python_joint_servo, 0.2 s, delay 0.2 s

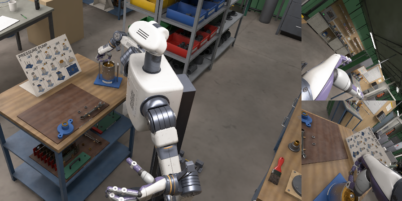R joints -50 33 79 92 82 -74 -51, 127 -710 221, -1 -9 -100, 99 -12 0, 5, tips 18 32 106, 18 60 108, 7 45 63, -10 42 56, -22 41 51. L joints -9 29 88 133 98 -75 77, 291 477 592, 74 -65 16, -66 -75 3, 96, tips 15 12 123, 21 -106 124, 4 -106 125, -13 -107 122, -28 -104 102. Torso joints 902. Base. Camera 437 986 1324, -29 -72 -63, -95 29 11
right.servo_j([-0.875, 0.569, 1.373, 1.599, 1.431, -1.289, -0.897])
right.gripper.move(0.005)
right.move_thumb(0.018, 0.032, 0.106)
right.move_index(0.018, 0.060, 0.108)
right.move_middle(0.007, 0.045, 0.063)
right.move_ring(-0.010, 0.042, 0.056)
right.move_little(-0.022, 0.041, 0.051)
left.servo_j([-0.160, 0.500, 1.542, 2.326, 1.705, -1.317, 1.347])
left.gripper.move(0.096)
left.move_thumb(0.015, 0.012, 0.123)
left.move_index(0.021, -0.106, 0.124)
left.move_middle(0.004, -0.106, 0.125)
left.move_ring(-0.013, -0.107, 0.122)
left.move_little(-0.028, -0.104, 0.102)
torso.move(0.902)
base.move(0.000, 0.000, 0.000)

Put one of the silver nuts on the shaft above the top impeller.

right.servo_j([-0.857, 0.684, 1.413, 1.234, 1.510, -1.329, -1.199])
right.gripper.move(0.000)
right.move_thumb(0.017, 0.034, 0.105)
right.move_index(0.019, 0.054, 0.105)
right.move_middle(0.007, 0.044, 0.063)
right.move_ring(-0.010, 0.043, 0.055)
right.move_little(-0.021, 0.041, 0.051)
left.servo_j([-0.160, 0.500, 1.542, 2.324, 1.705, -1.317, 1.346])
